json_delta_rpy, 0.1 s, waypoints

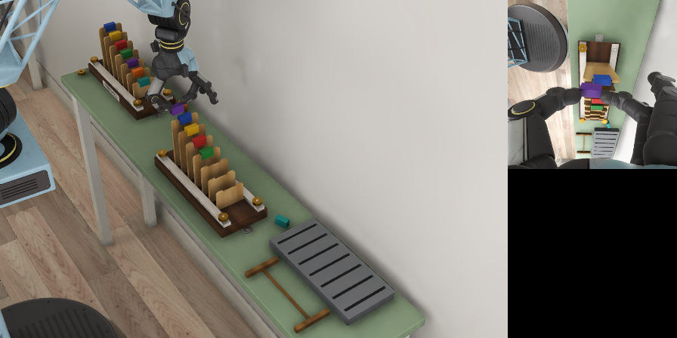R 557 12 237, 0 1 -100, 100 6 0, 28, tips 0 -29 159, 30 98 174, 0 22 160, -30 97 175. Base. Camera -60 -1420 1284, 40 66 -63, 86 -51 0

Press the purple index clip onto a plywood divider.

{"arm": {"position": {"x": 5.4, "y": -33.0, "z": 0.4}, "rotation": {"roll": -0.7, "pitch": 0.0, "yaw": 0.2}, "grip": 0.09, "thumb": {"thumb_x": 0.0, "thumb_y": 19.0, "thumb_z": -11.0}, "index": {"index_x": 0.0, "index_y": -1.5, "index_z": 0.7}, "middle": {"middle_x": 0.0, "middle_y": -28.9, "middle_z": -17.5}, "ring": {"ring_x": 0.0, "ring_y": -0.5, "ring_z": 0.8}}}
